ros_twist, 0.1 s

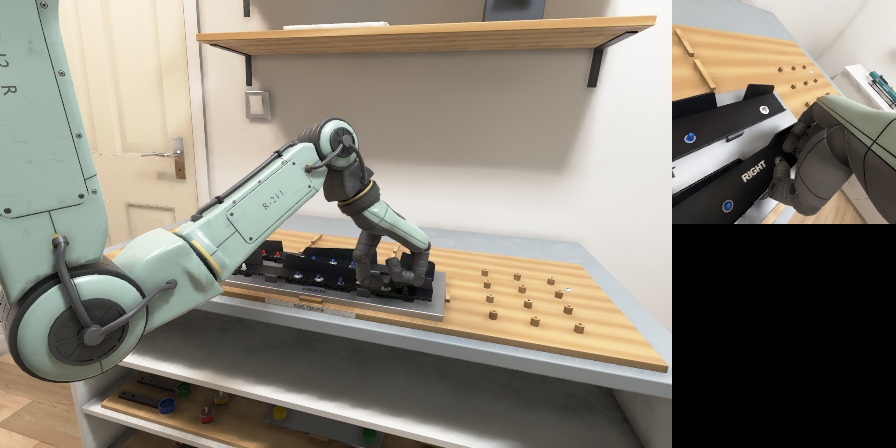R 520 -110 37, 0 5 -100, 72 -69 -4, 8, tips 22 37 129, 23 75 131, 8 52 89, -13 49 79. Base. Camera -8 -375 312, 78 56 -27, 59 -81 3

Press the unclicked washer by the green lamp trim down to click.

twist: {linear: {x: 0.000, y: 0.000, z: 0.000}, angular: {x: 0.00, y: 0.00, z: 0.00}}
gripper: {position: 0.008}
thumb: {thumb_x: 0.000, thumb_y: 0.000, thumb_z: 0.000}
index: {index_x: 0.000, index_y: 0.000, index_z: 0.000}
middle: {middle_x: 0.000, middle_y: 0.000, middle_z: 0.000}
ring: {ring_x: 0.000, ring_y: 0.000, ring_z: 0.000}
cmd_vel: {linear: {x: 0.000, y: 0.000}, angular: {z: 0.00}}
